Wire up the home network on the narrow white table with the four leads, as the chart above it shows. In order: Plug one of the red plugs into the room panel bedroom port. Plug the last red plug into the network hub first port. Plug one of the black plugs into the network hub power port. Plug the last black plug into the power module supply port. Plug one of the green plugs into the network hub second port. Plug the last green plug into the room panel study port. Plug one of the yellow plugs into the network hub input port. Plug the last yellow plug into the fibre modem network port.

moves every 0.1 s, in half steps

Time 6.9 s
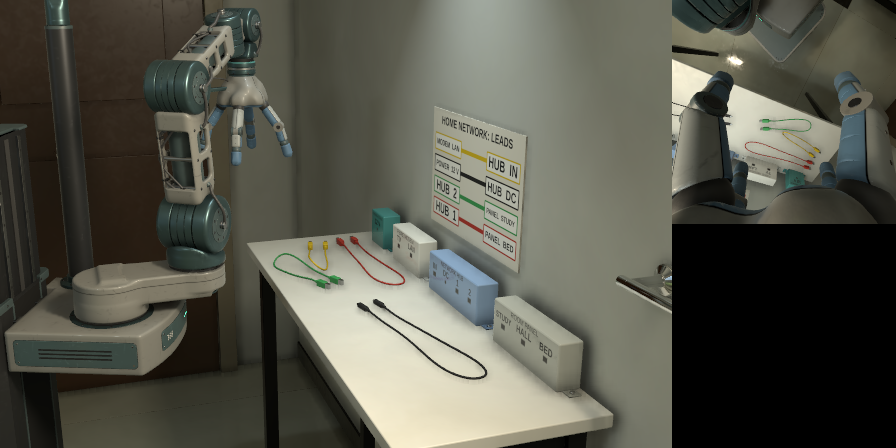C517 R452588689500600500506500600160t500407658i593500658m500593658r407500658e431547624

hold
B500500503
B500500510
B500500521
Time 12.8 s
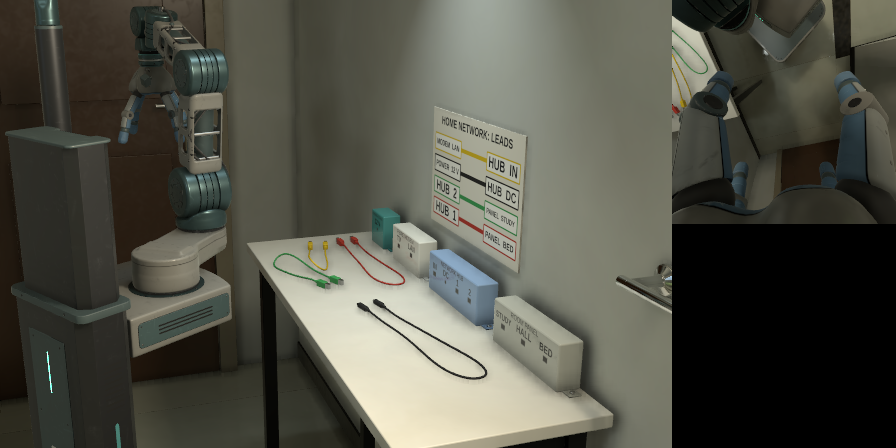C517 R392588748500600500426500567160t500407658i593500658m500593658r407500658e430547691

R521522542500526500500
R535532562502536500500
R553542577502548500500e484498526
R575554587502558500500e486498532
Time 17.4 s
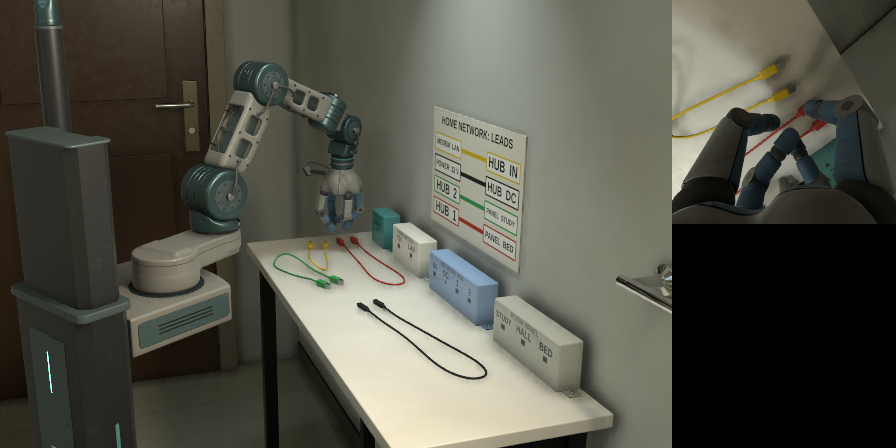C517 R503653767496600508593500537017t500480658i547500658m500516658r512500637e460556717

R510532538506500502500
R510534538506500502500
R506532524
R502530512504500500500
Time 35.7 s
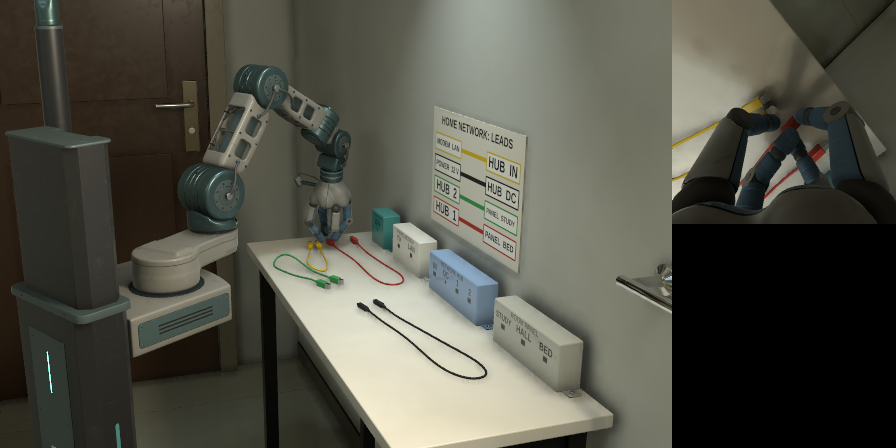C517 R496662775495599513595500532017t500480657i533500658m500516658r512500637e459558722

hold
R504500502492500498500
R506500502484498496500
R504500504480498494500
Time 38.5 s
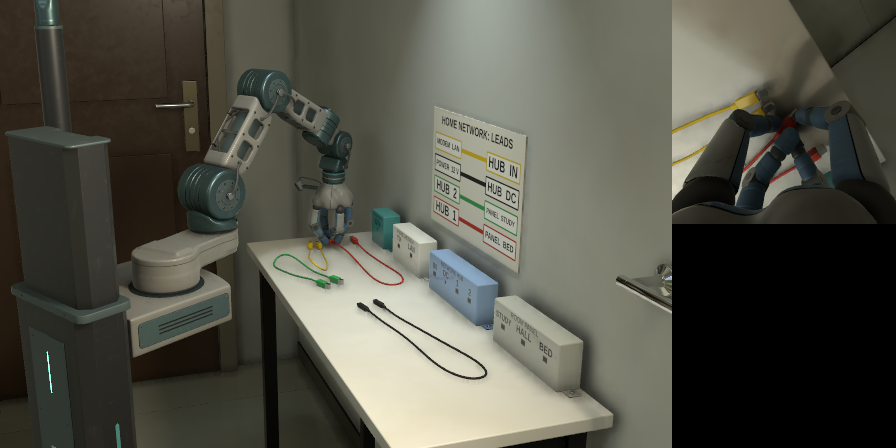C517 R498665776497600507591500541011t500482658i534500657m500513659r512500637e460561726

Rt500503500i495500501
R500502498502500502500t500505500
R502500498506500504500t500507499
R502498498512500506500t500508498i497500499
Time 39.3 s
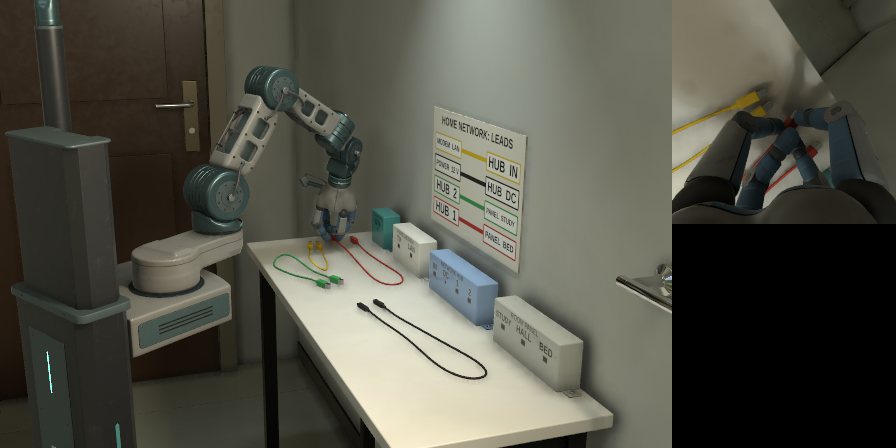C517 R498662776487595529591500541011t500487656i532500656m500516660r512500637e465558717

R502484496530500514500
R502486496528500512500
R502490496524500510500
R502494496516500508500
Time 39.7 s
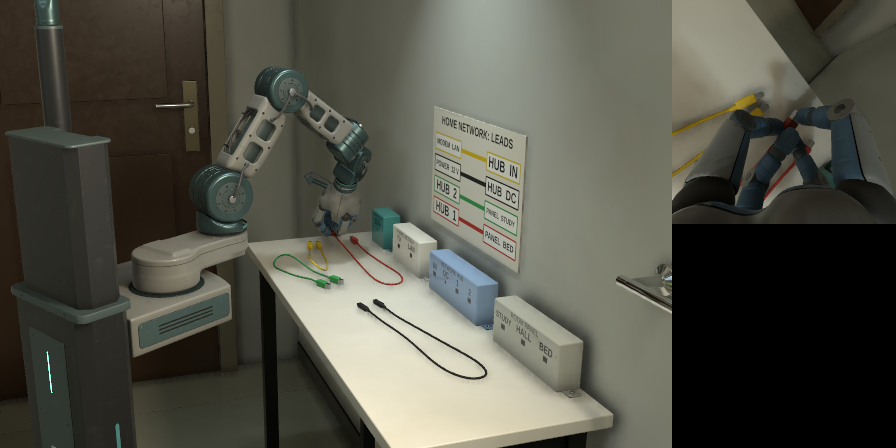C517 R498659776479586546591500540011t500487655i534500655m500516660r512500637e471558710

R500498498508498504500
hold
hold
Rt500497503i495500502m500497498
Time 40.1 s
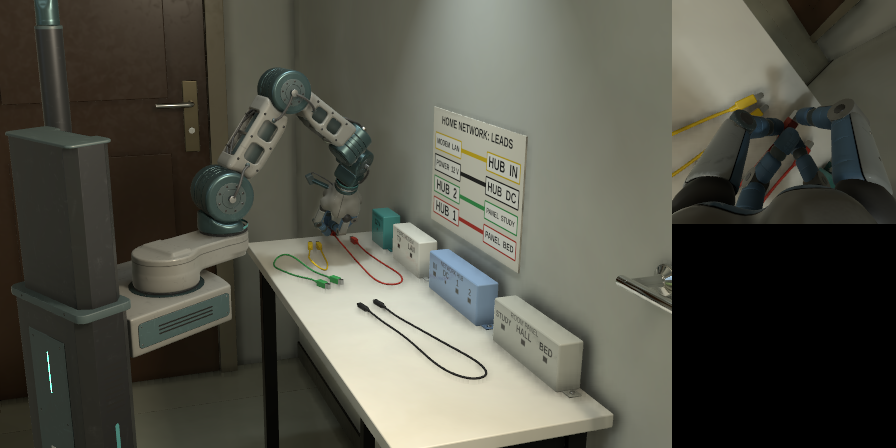C517 R498659776478585548591500541011t500487655i534500655m500516660r512500637e473559709

Rt500495506i490500502m500488496
Rt500493507i490500502
Rt500496505i492500501
Rt500502501i494500501m500493497
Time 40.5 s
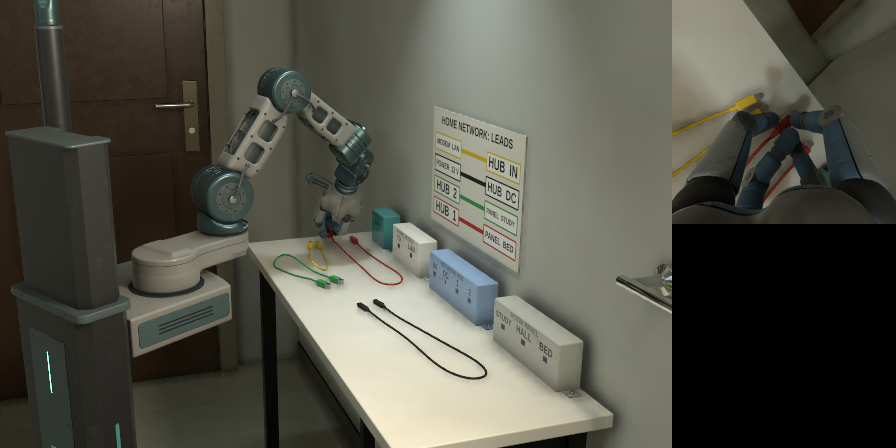C517 R498659776478585548591500541012t500477663i524500657m500508657r512500637e473559709

Rt500509495i497500500m500494497
Rt500513490m500494497
hold
Rt500506495
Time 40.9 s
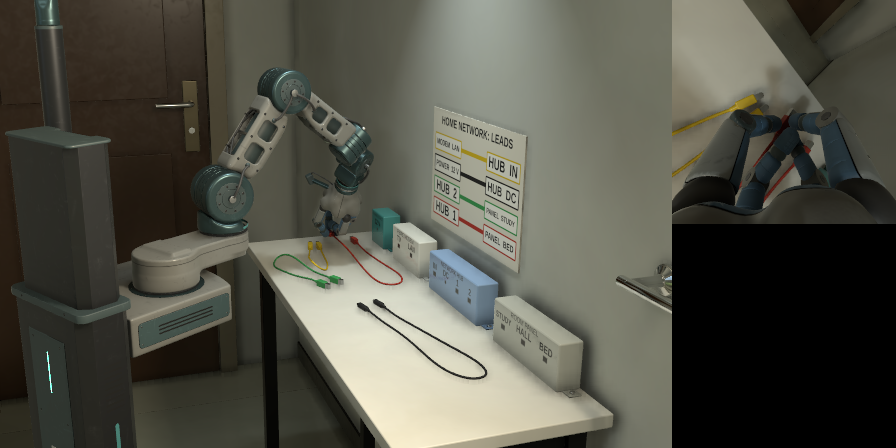C517 R498659776478585548591500541010t500483657i522500657m500512659r512500637e473559709

Rt500506496
Rt500508497
Rt500510497
R500498500t500511497
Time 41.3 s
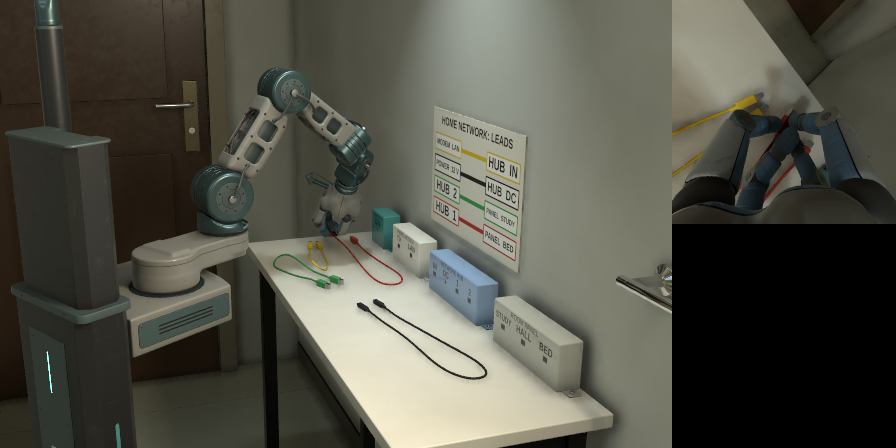C517 R498659776478585548591500541010t500483657i522500657m500512659r512500637e473559709

R504492494t500512497
R508486484
R516476468
R525468454
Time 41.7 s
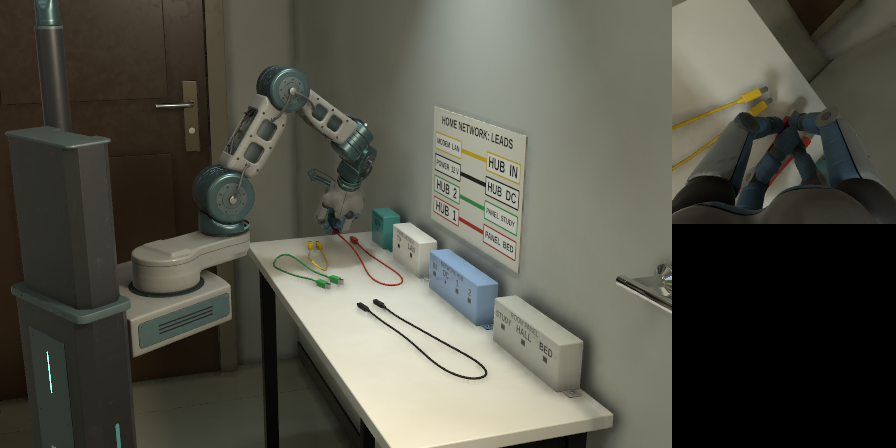C517 R501655771478585548591500541010t500486659i522500657m500515660r512500637e472557706

R531466440500502500500
R531470432
R529478424500504502500
R529488420500506502500
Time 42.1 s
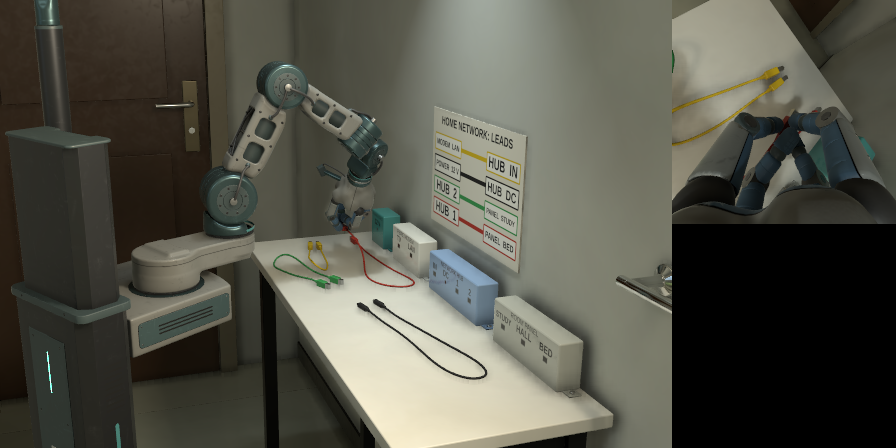C517 R507649755480585549592500538010t500486659i522500657m500515660r512500637e472554697

R529496416500506500500
R529498416500506500500
R527498414500506500500
R527498414500506500500
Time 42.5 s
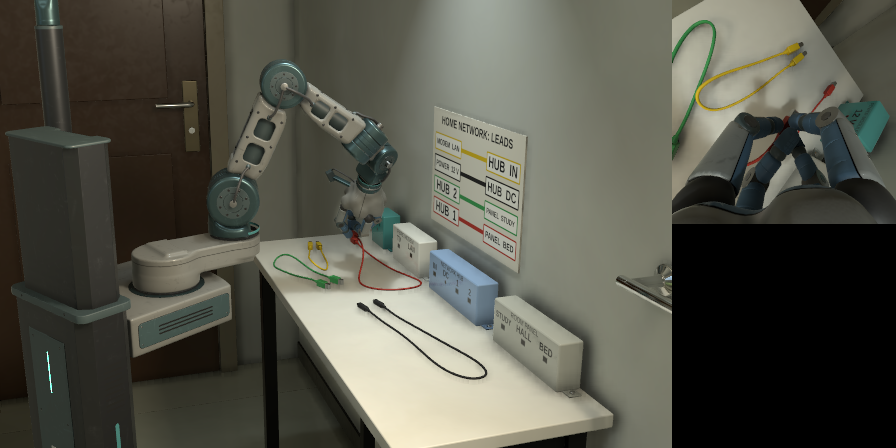C517 R513649737482585550594500534010t500486659i522500657m500515660r512500637e474552687

R527498414498506502500
R527500414498508502500
R529500414500508500500
R527498414500506500500
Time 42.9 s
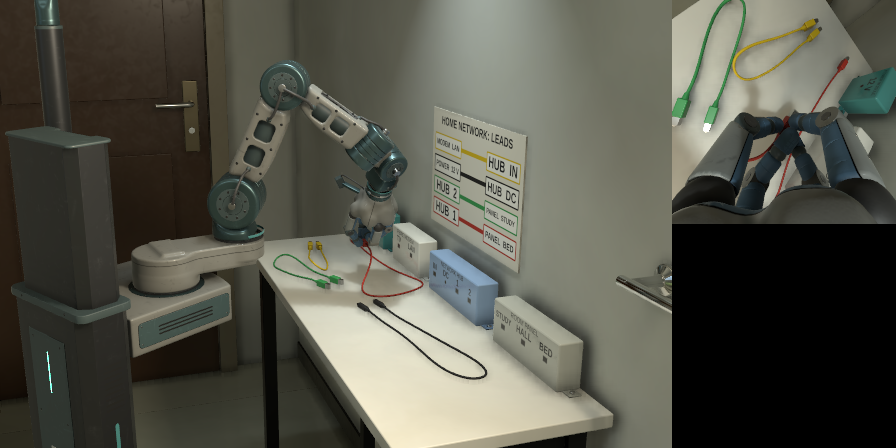C517 R519648718485585551596500529010t500486659i522500657m500515660r512500637e476552677

R527498414500506500500
R529500416500506500500
R527500416500506500500
R527498414500506500500
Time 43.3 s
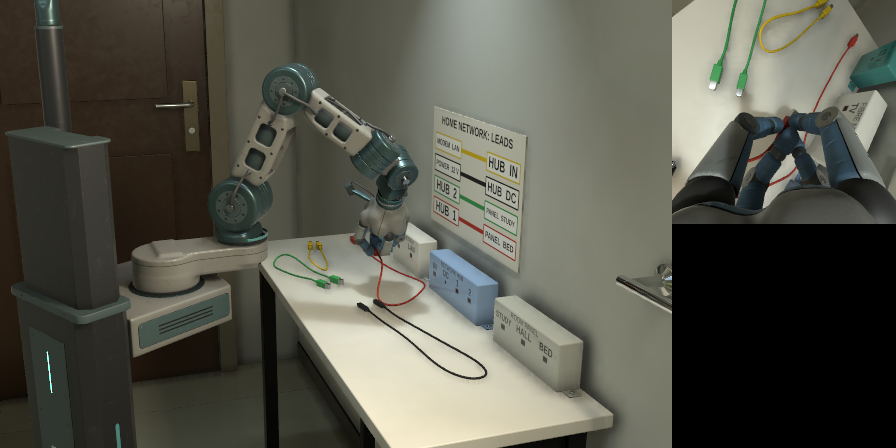C517 R524648702487584552597500525010t500486659i522500657m500515660r512500637e479553667

R527498414498506500500
R527498414498508500500
R527500416500508500500
R527498416500508500500
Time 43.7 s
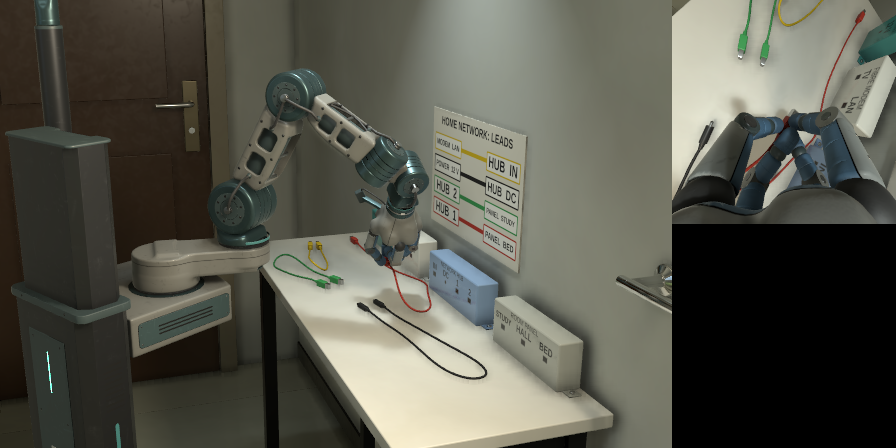C517 R531648681490585552598500519010t500486659i522500657m500515660r512500637e482554656

R529500416500512500500
R527500416500518500500
R525500416502524500500
R523500418502530500500
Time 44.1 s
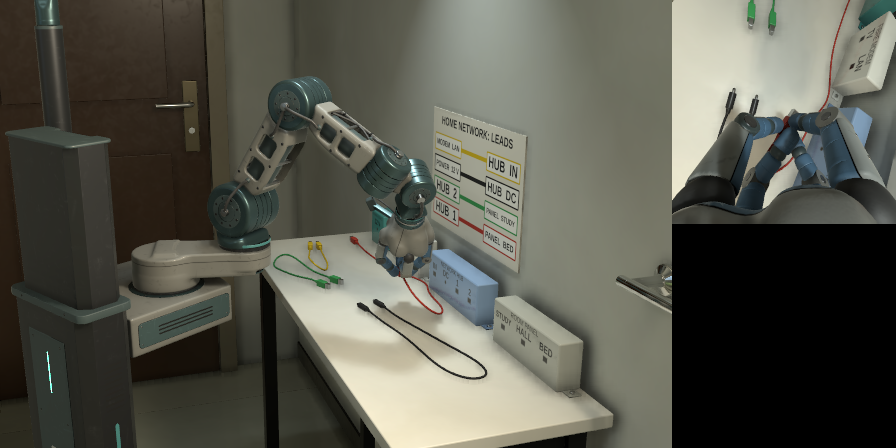C517 R537648663498584554600500504010t500486659i522500657m500515660r512500637e485557645

R523500420500534500500
R523500420500536500500
R523502420502536500500
R525502420502536498500
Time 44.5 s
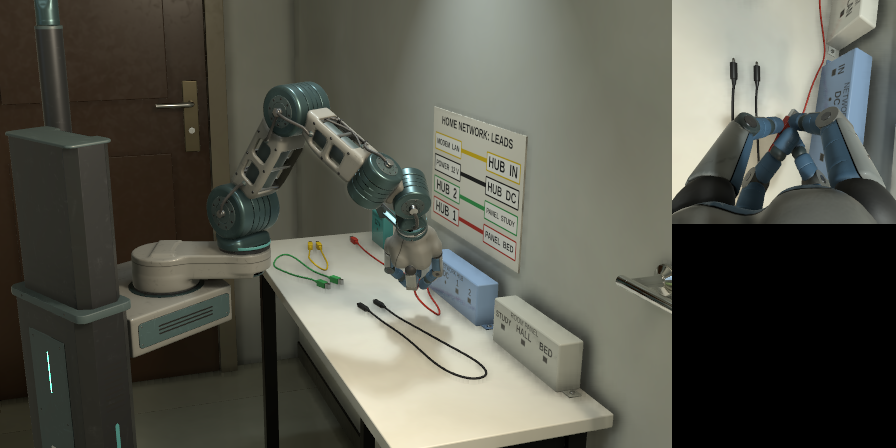C517 R542648645512584554597500478010t500486659i522500657m500515660r512500637e483558635

R523500420500536498500
R523500422500536498500
R523500420500536498500
R523502420500536500500
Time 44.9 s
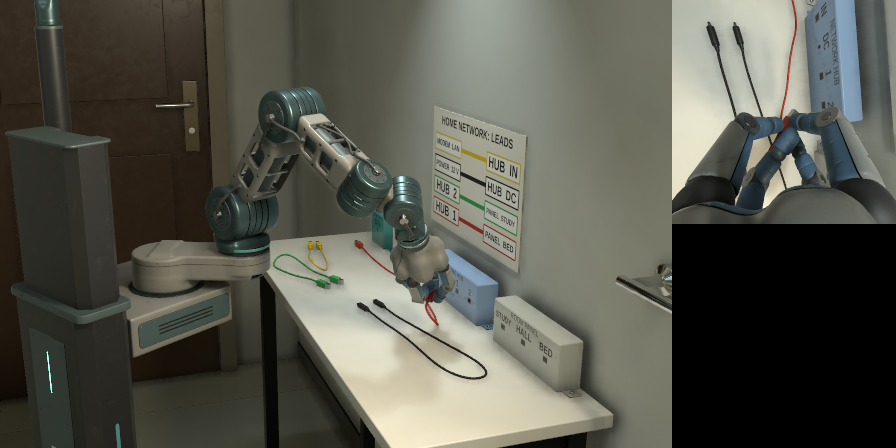C517 R548648628527583549588500452010t500486659i522500657m500515660r512500637e482560627

R523500422500536500500
R525500422502536498500
R525502422502536498500
R525502422500536498500
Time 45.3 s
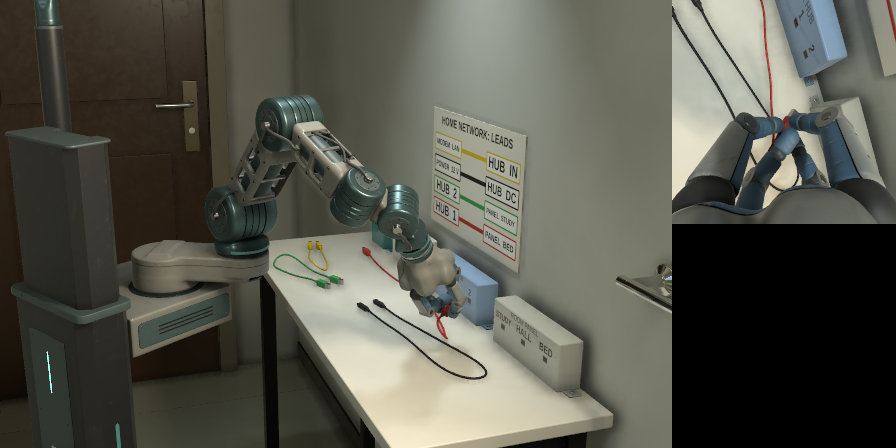C517 R554648611539583541572501430010t500486659i522500657m500515660r512500637e481562620

R525500424500536498500
R525500426500536498500
R527506430500532498500
R531508436498526498500
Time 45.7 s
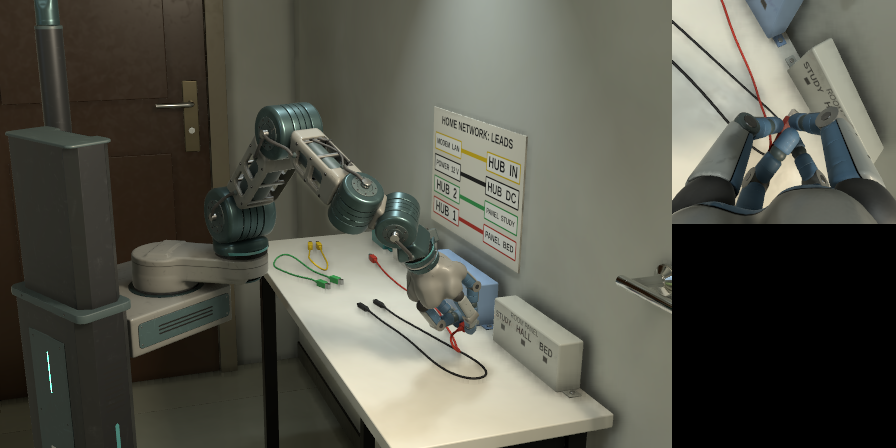C517 R559649595548582530553500415010t500486659i522500657m500515660r512500637e481565614

R535510440498522498500
R537510444500520498500
R537512446500518500500
R537512446500518498500
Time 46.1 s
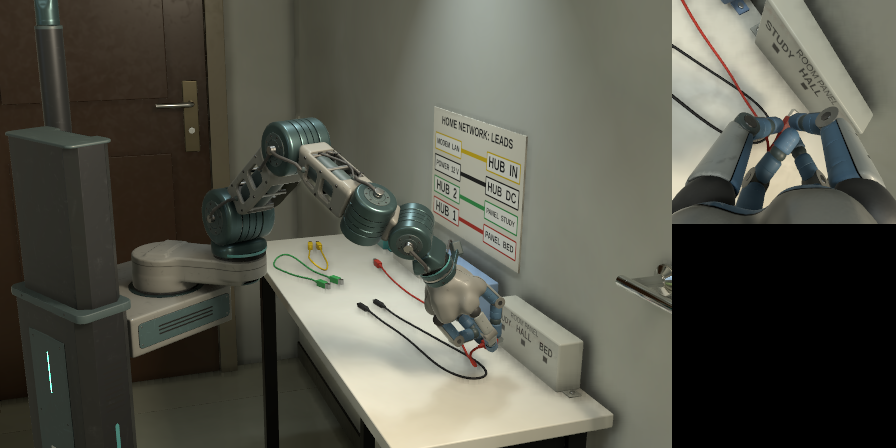C517 R568652582552582523540500408010t500486659i522500657m500515660r512500637e484571608

R537512452500516498500
R535512456498516498500
R534512470498512498500
R530510482500508498500
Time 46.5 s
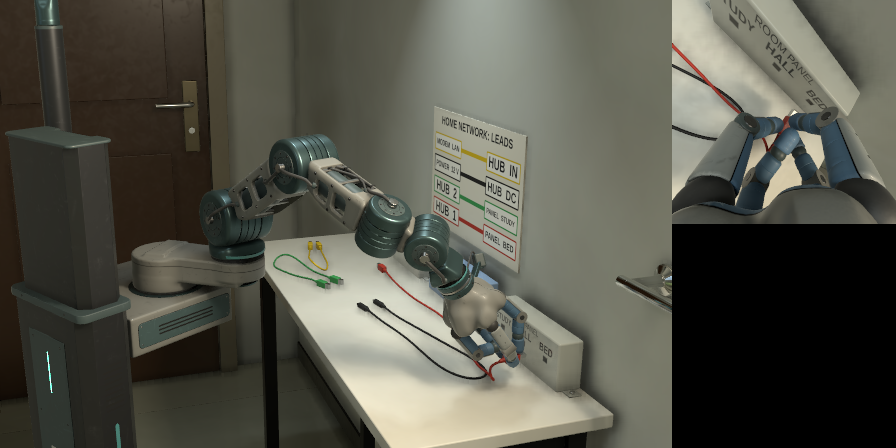C517 R575655574555582518531500405010t500486659i522500657m500515660r512500637e488577603

R522506492
R514504498
R506502502498500500500
hold
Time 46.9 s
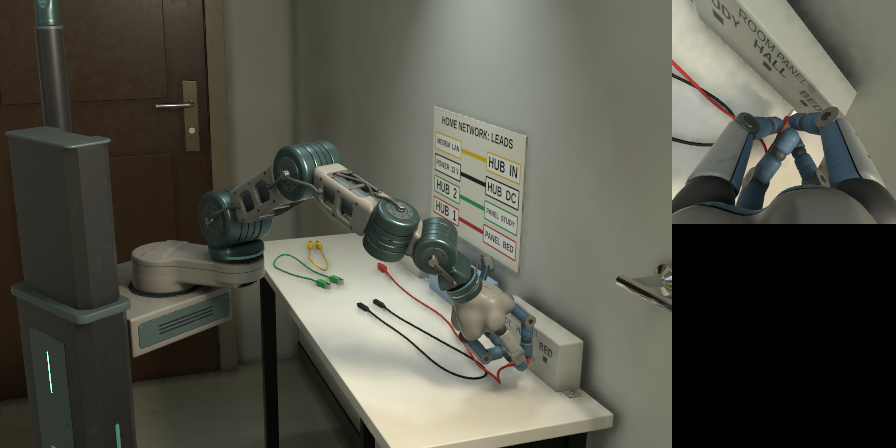C517 R578656574555582517530500405010t500486659i522500657m500515660r512500637e490580602

hold
hold
hold
hold
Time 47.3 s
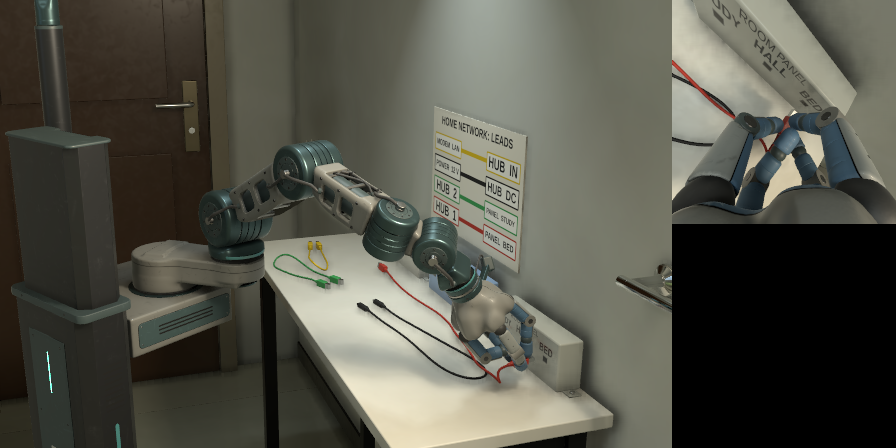C517 R578656574555582517530499404010t500486659i522500657m500515660r512500637e490580602

hold
hold
R508500504492504496500
R516502506484508490500
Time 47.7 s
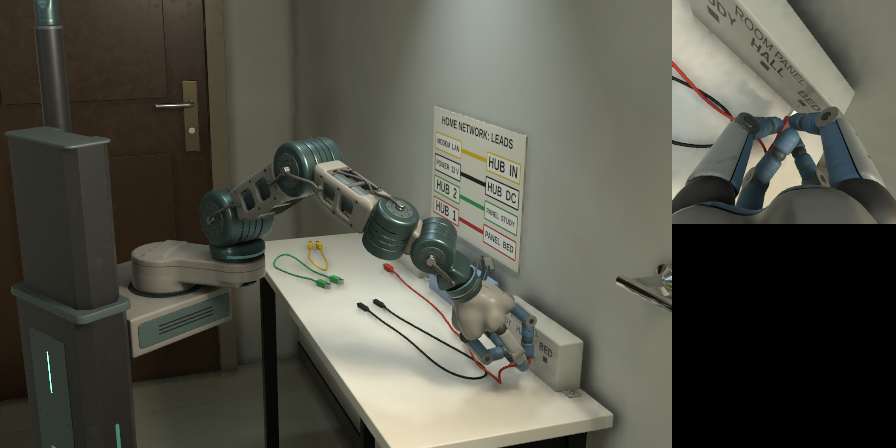C517 R579656574558581513528495404010t500486659i522500657m500515660r512500637e490579604

R518502512484506490500
R514502506486506494500
R510500502492504496500
R508500506
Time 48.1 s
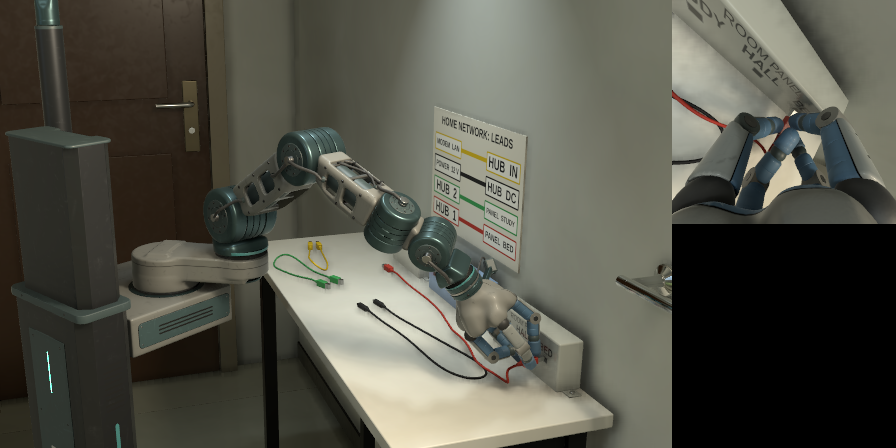C517 R582656575562579504524486404010t500486659i522500657m500515660r512500637e491576611

R508500502
R508500502
R506502502
R506502502
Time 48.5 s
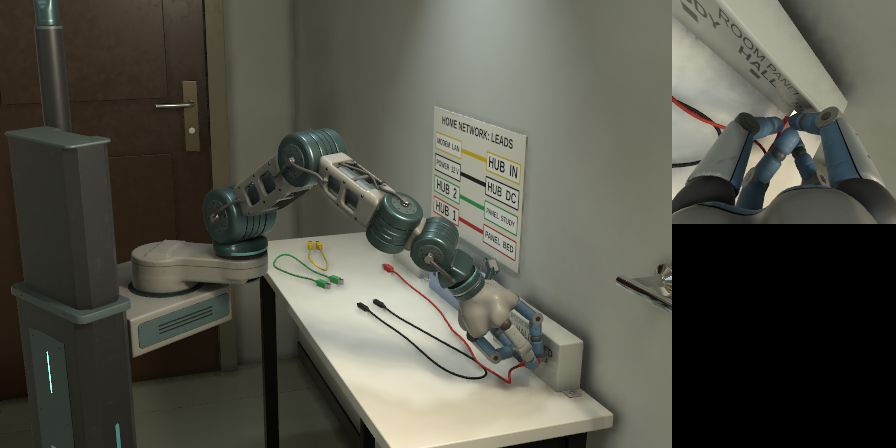C517 R583656575561579504524486404010t500486659i522500657m500515660r512500637e492576611

R506504500
R506504500
R504504500
R504500500
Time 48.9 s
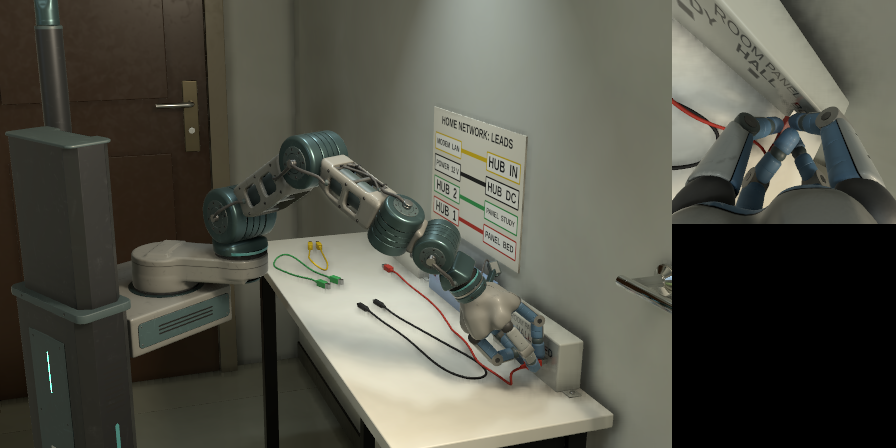C517 R583657575561579504524486404010t500486659i522500657m500515660r512500637e492577611

hold
R504498502
R504496504
R504498506
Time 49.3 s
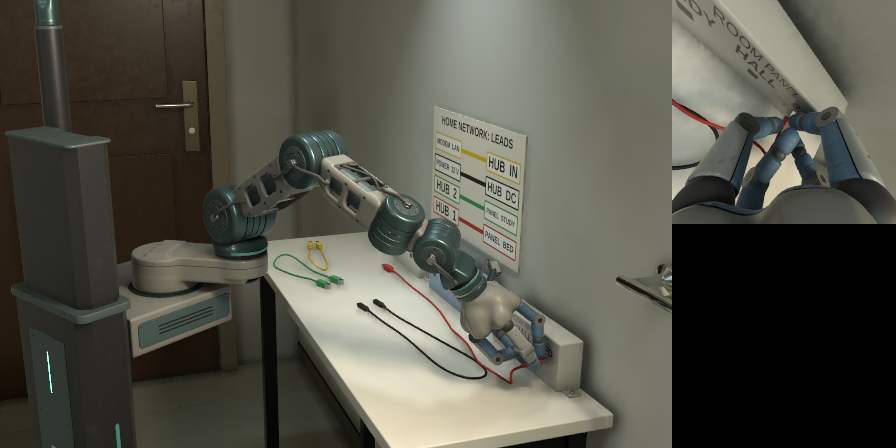C517 R583657575561579504524486404010t500486659i522500657m500515660r512500637e492577611

hold
R506500504500500496500
R506500504504500486500
R504502504508500476500e488512488
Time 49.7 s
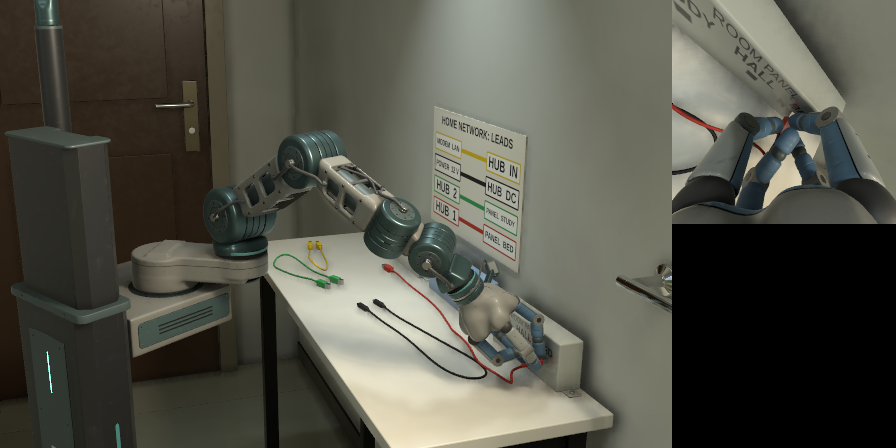C517 R584657575565576505523486404010t500486659i522500657m500515660r512500637e491577610

R502504502508500470500
R502502502508498472500
R502502502506498482500
hold
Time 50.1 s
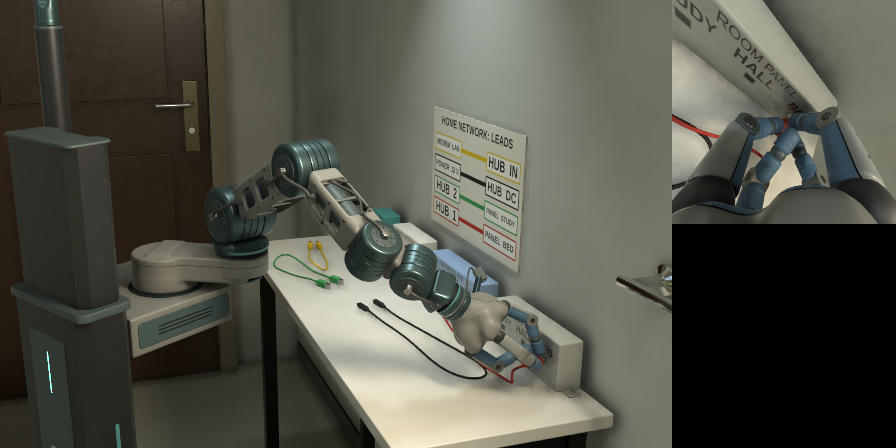C517 R584657575577563509521488403010t500487658i522500657m500515661r512500637e489580607

hold
hold
Rt500509497m500490494
Rt500515494m500486492
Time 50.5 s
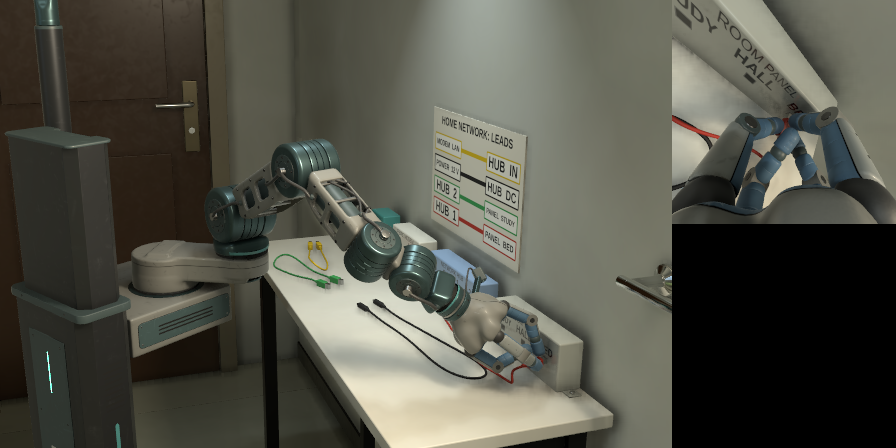C517 R584657575577563509521488403010t500487658i522500657m500516660r512500637e489580606

Rt500521490
Rt500525487
Rt500527484
Rt500526482
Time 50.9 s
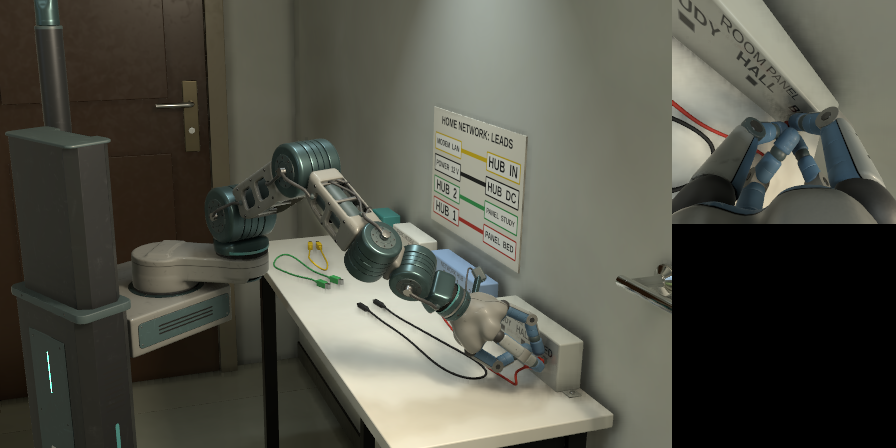C517 R584657576577563510522488403008t500495656i522500657m500523662r512500637e489580607

Rt500523481
hold
hold
hold
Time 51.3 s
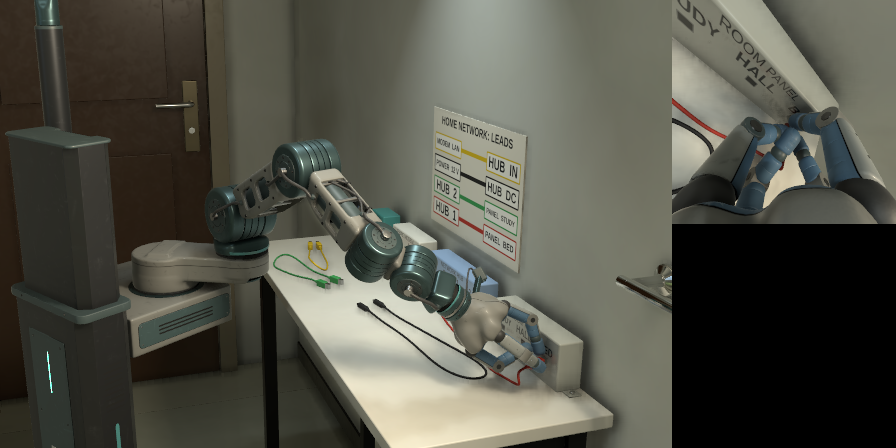C517 R584657576577563510522488403007t500498653i522500657m500525663r513500636e489580607

R500496496500502500500
hold
hold
R502498496
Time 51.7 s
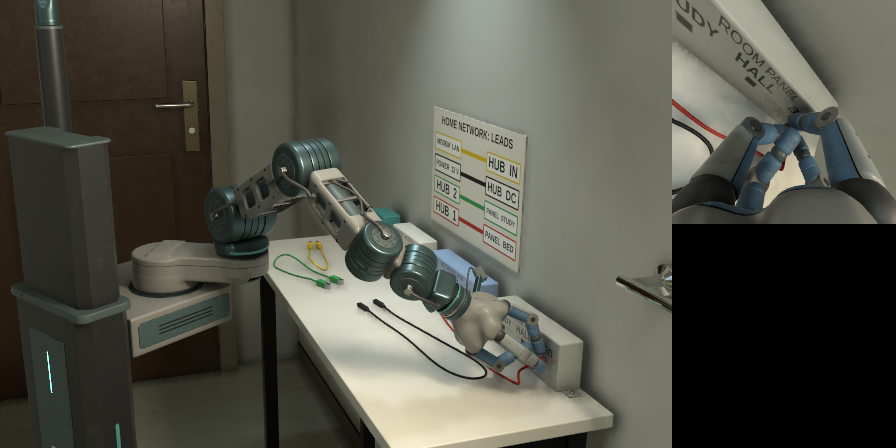C517 R584657576577563509521488403007t500498653i522500657m500525663r513500636e489580607

R504498496
R508498498
R510496498
R508496498
Rt500491506
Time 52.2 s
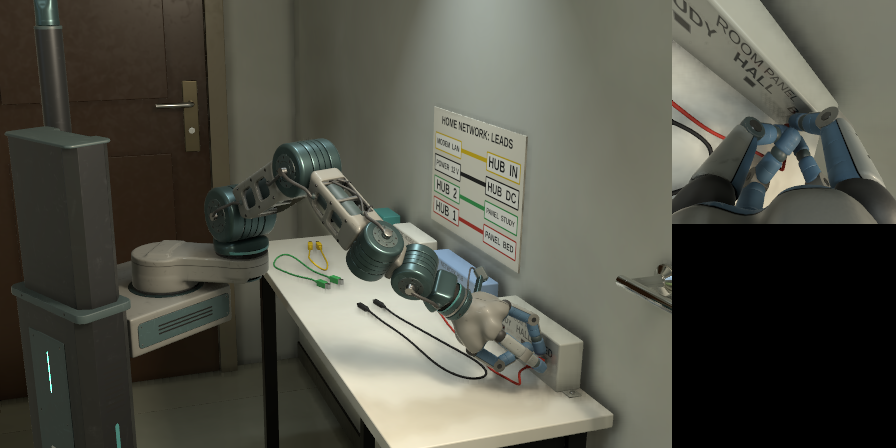C517 R585657576577563509521488403007t500498653i522500657m500525663r513500636e489580607

R506498498t500486508
Rt500483509
hold
Rt500503498m500488493
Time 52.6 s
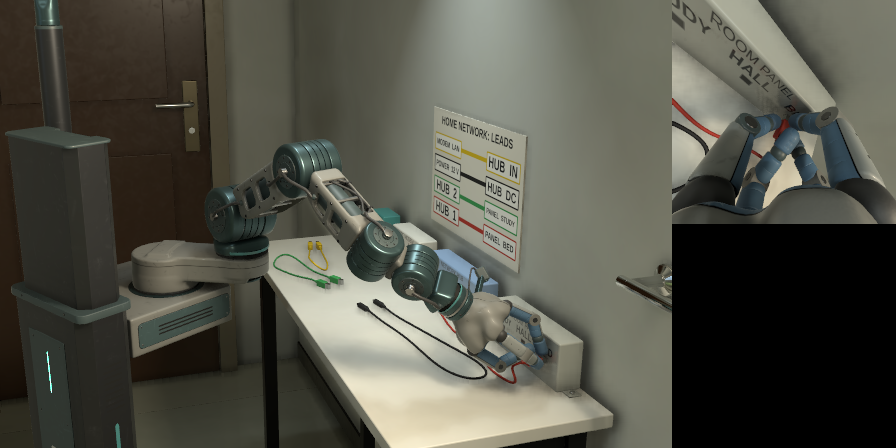C517 R585657575577563508520488403012t500480662i522500657m500512658r512500637e489580607

Rt500517491m500490494
hold
R502498506t500484500m500510500
R502498502t500479500m500510499
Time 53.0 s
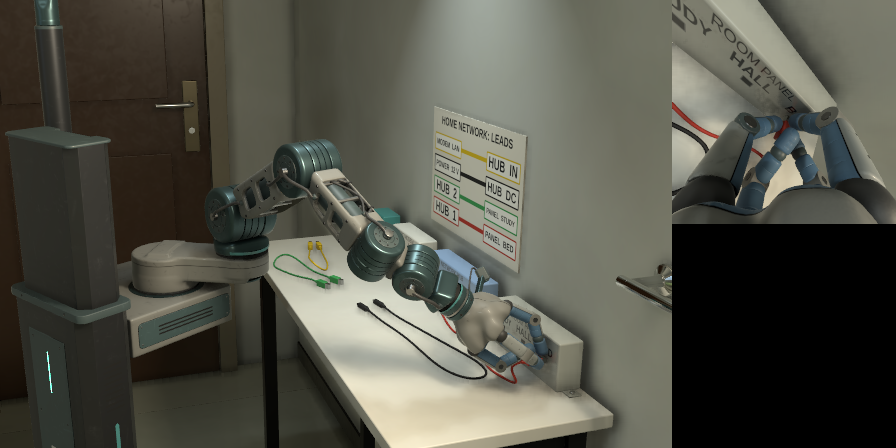C517 R585657576577563509521488403012t500483660i522500657m500514658r512500637e489580607

Rt500479500m500510499
Rt500492501i502500501m500507500
Rt500504501i504500501m500500501
Rt500508502i505500502m500497501
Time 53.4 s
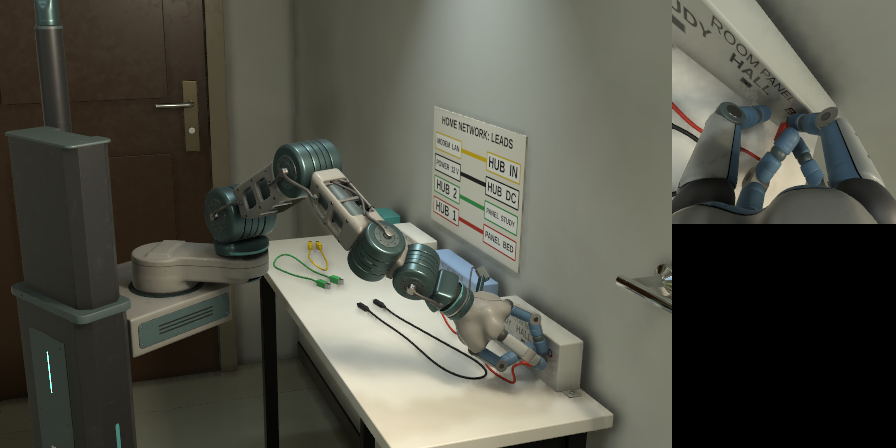C517 R585657576577563509521488403040t500465661i521500657m500524657r512500637e489580607

Ri506500502
Rt500504500i507500503
Ri508500503
Ri508500504
hold
Ri508500503
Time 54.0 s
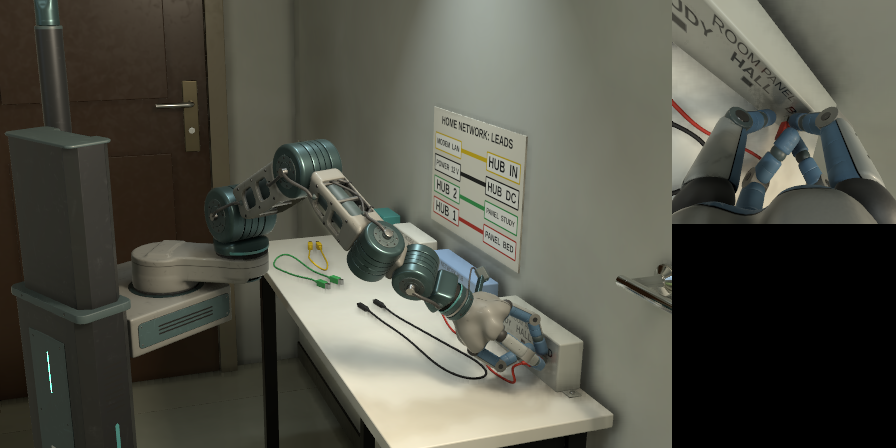C517 R585657576577563509521488403029t500472661i522500658m500520658r512500637e489580607

hold
R500500500
R496498500i509500502
R490498498i508500501
R484502496i505500500
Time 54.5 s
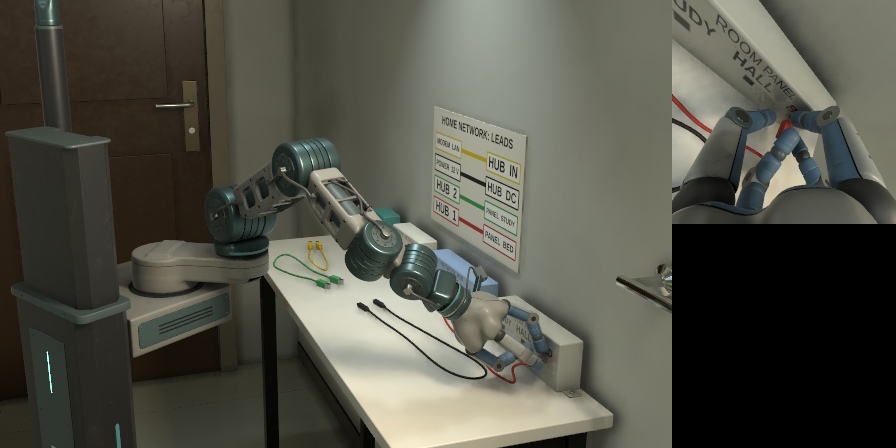C517 R584657575577563509521488403029t500472661i527500659m500520658r512500637e489580607

R480506494i499500498
R482506492t500502499i494500498
R488504496i494500499
Rt500504498
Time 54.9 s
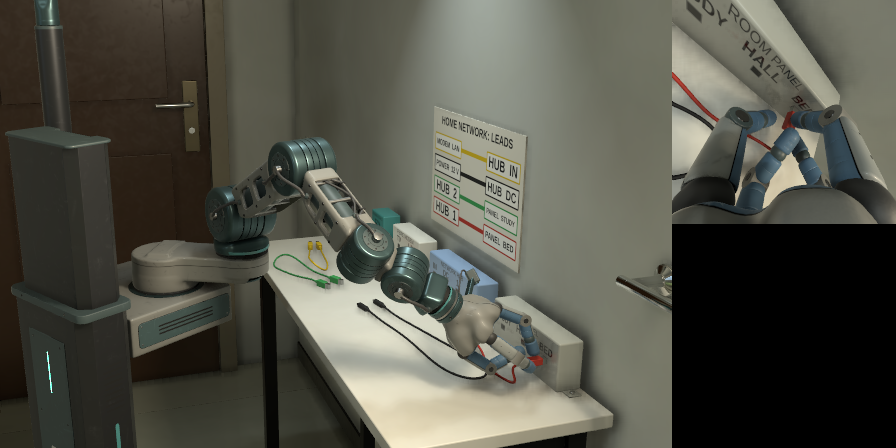C517 R581658574577563509521488403028t500474661i525500657m500520658r512500637e487579606

Rt500505498
hold
Rt500503499i499500500
Rt500516497m500487498
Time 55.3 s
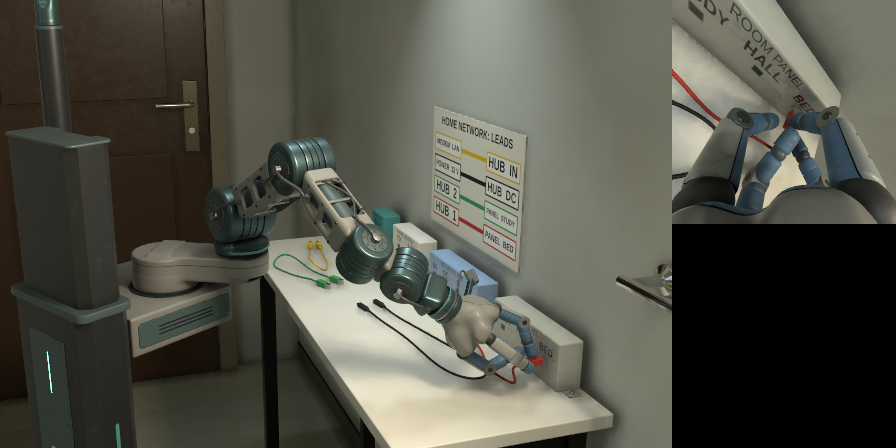C517 R580658574577563509521488403023t500478659i523500658m500520658r512500637e487579606

hold
Rm500487497
Rt500508497m500488496
R500500500t500511495m500482492
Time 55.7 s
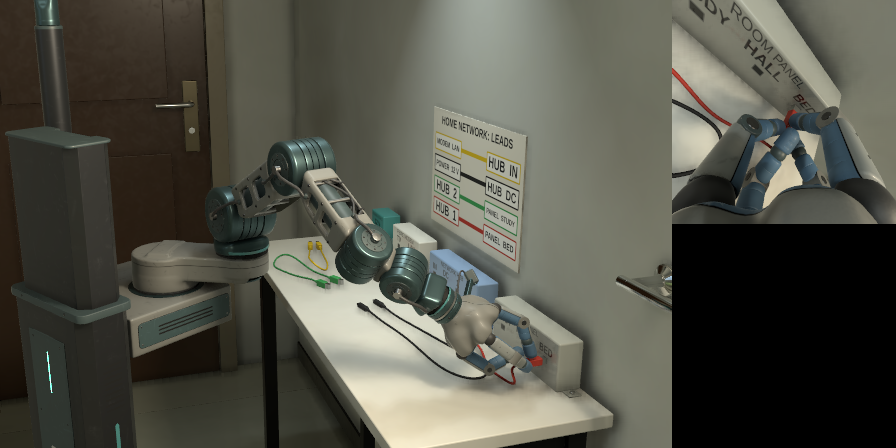C517 R580658574577563509521488403004t500490658i522500658m500513658r512500637e487579606

Rt500515493
Rt500517491
Rt500519489
Rt500519487
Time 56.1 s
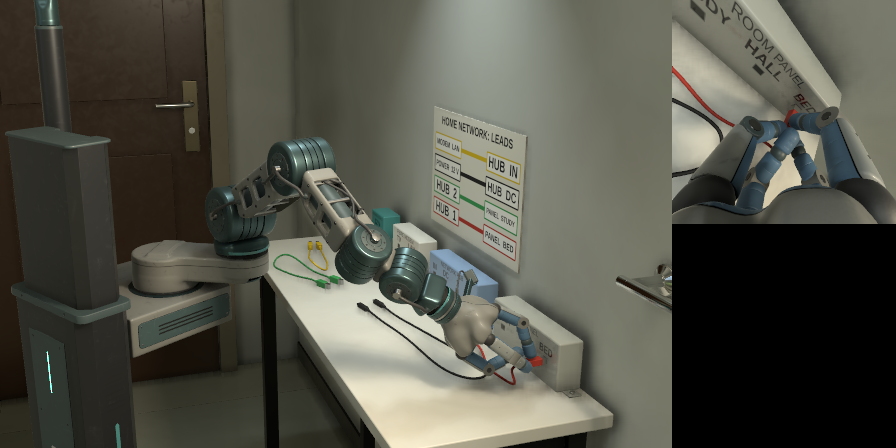C517 R580658574577563509521488403001t500493657i522500658m500513659r512500637e487579606

hold
hold
R506498502
R512498502
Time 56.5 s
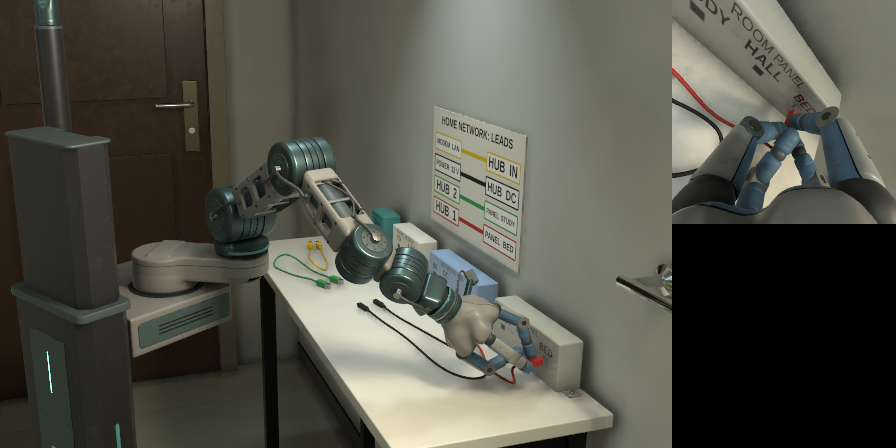C517 R580658574577563509521488403000t500495656i522500658m500514660r512500637e487579606

R518498504498500500500
R522498506
R526496508t500498501
R532496508t500496501
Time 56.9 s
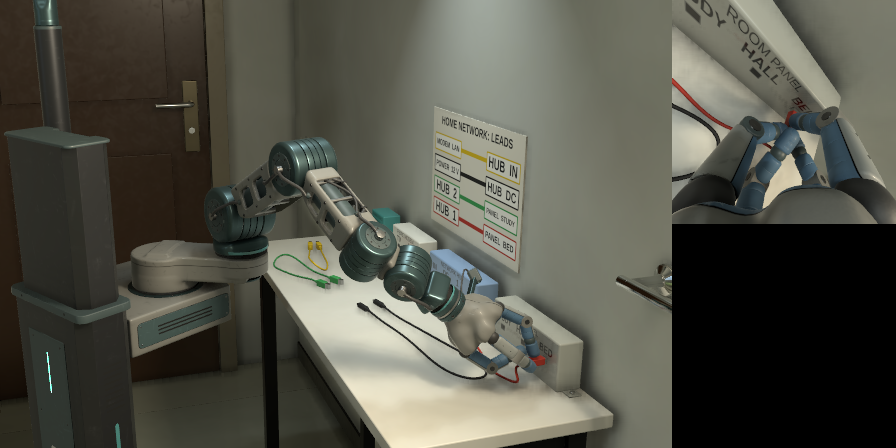C517 R581658575577564509521488403001t500495655i522500658m500515660r512500637e488580606

R538496510t500496502i499500500
R544496516
R546496520t500501502
R548496520t500503502
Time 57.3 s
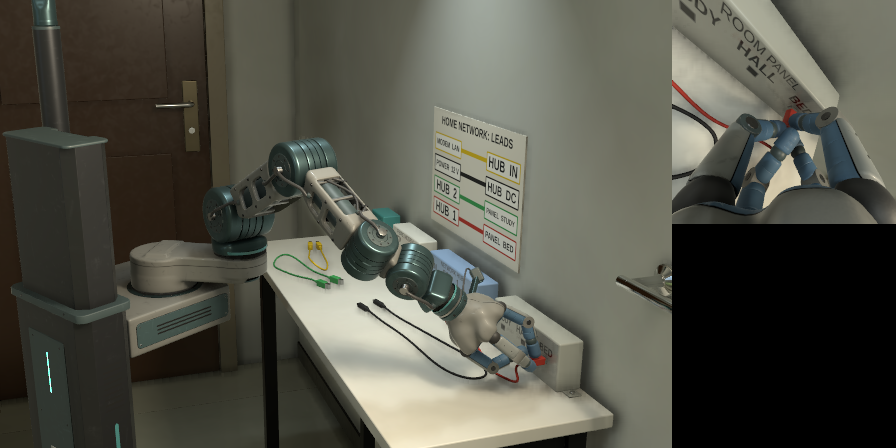C517 R582657574576565508521489403001t500491656i522500658m500512659r512500637e488580606

hold
R544498518498498494500
R532500514
R522502510
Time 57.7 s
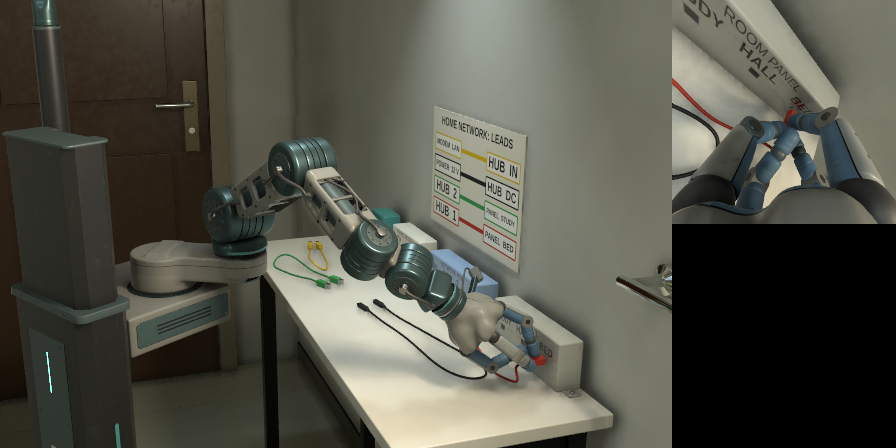C517 R581657574576564509521488403001t500494657i522500658m500514660r512500637e488580606

R514504508
R510504506
R510502504t500500498
Rt500500496
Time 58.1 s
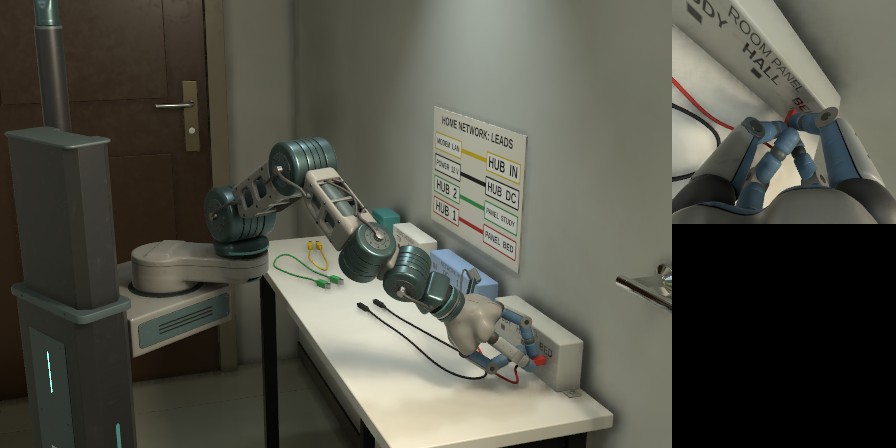C517 R581658575577563509522488403001t500493657i522500658m500513660r512500637e488579606

R510500504t500500494
R508500504t500503494i501500500
Rt500508495
R504500504t500511496i501500499
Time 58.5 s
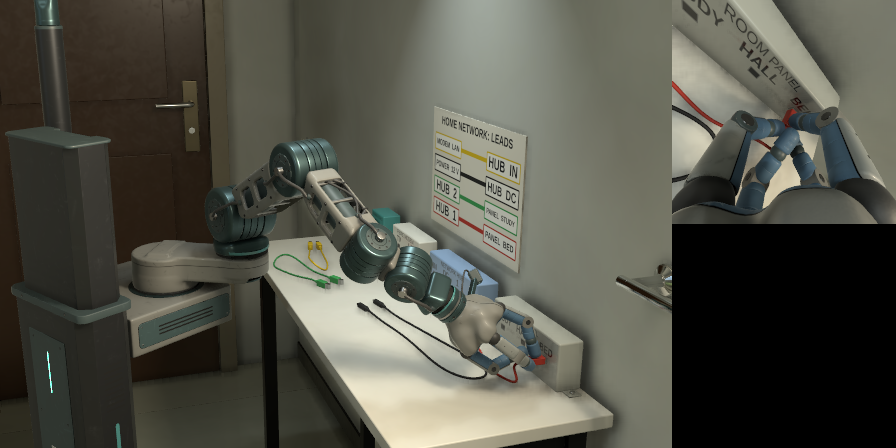C517 R582658574577563509521488403001t500489654i522500658m500509658r512500637e488580606

R504500504500500500500t500511499m500494495
R504500504t500514499i500500499
Rt500516498i499500500
R506500502t500515497m500485491
